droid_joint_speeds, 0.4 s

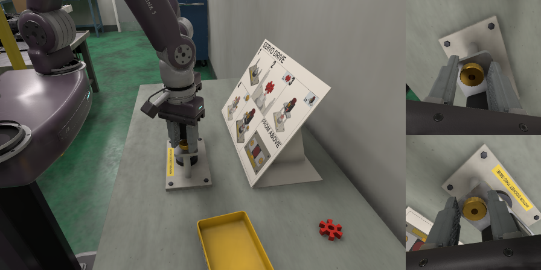R joints -22 19 34 101 -1 26 -34, 384 -59 124, 0 0 -100, -83 56 0, 38. L joints -16 20 32 103 0 26 -108, 395 96 124, -1 0 -100, 83 -56 -1, 38. Torso joints 784. Base. Camera 378 -579 489, 8 83 -55, 99 -12 -4

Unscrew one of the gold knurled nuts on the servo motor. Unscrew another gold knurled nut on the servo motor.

[0.02, 0.01, -0.01, -0.02, -0.01, 0.02, -1.03, 1.00, 0.02, -0.02, 0.01, 0.01, 0.03, -0.02, 0.99, 1.00, 0.000, 0.000, 0.000, 0.000]
